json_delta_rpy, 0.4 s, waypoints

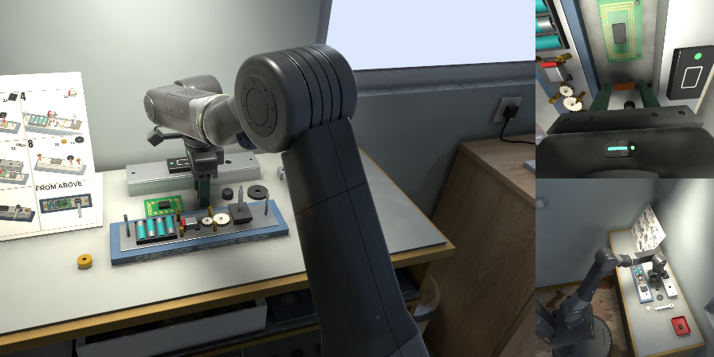R 661 131 34, 0 0 -100, 100 0 0, 50. Base. Camera -51 255 587, 76 -29 -58, -31 -95 7

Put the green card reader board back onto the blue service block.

{"arm": {"position": {"x": 0.0, "y": 0.8, "z": -7.3}, "rotation": {"roll": 0.0, "pitch": -0.1, "yaw": 0.0}}, "base": {"forward": 0.0, "left": 0.2, "turn_left": 0.0}}
